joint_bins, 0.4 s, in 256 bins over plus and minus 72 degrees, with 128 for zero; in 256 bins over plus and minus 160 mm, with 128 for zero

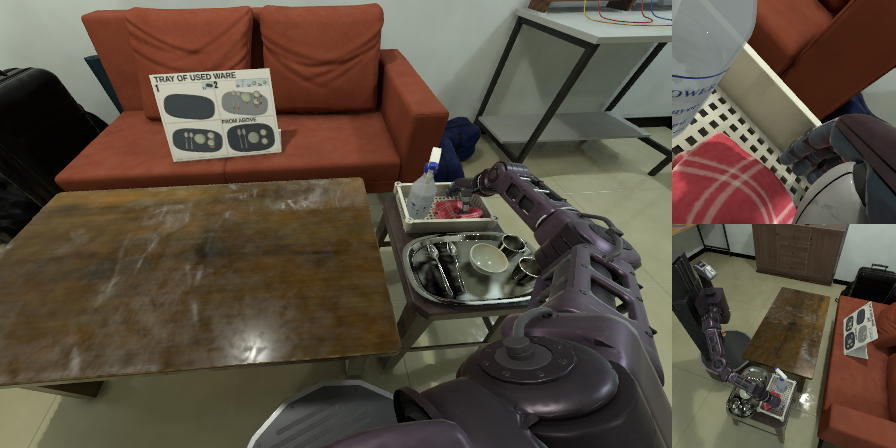R joints 33 68 -34 51 82 -43 -14, 478 -591 33, 0 0 -100, 96 -27 0, 73, tips 13 -5 103, 18 81 105, 4 81 105, -10 81 102, -23 81 89. Torso joints 303. Base. Head -24 49. Camera 122 -35 572, 60 -27 -75, -41 -91 0

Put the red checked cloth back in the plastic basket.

129 131 128 132 127 125 132 222 128 129 128 128 128 128 128 128 128 128 128 128 128 128 128 128 128 128 128 128 128
